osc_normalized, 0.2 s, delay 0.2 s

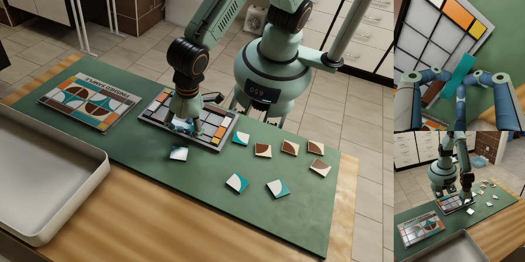R 496 -133 907, -5 3 -100, 99 9 -5, 19, tips 0 -24 132, 11 10 130, -10 10 131. Base. Camera 1034 91 1516, -65 -23 -72, -42 90 9

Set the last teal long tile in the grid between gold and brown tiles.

[-0.015, 0.017, -0.017, 0.009, -0.001, -0.021, 0.93, 0.000, 0.000, 0.000, 0.000, 0.000, 0.000, 0.000, 0.000, 0.000, 0.000, 0.000, 0.000]
